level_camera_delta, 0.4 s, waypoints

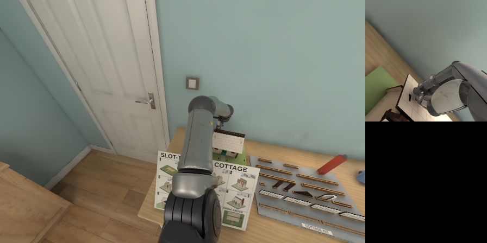R 237 566 593, -7 98 -19, 28 20 94, 0, tips 12 35 102, 20 41 105, 4 42 106, -9 35 50. Base. Head -75 40. Camera 713, 0 64 76, 100 0 0

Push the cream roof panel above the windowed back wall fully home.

R500497499t500500500i500499499m500499499r500500501 B500500500 E501500
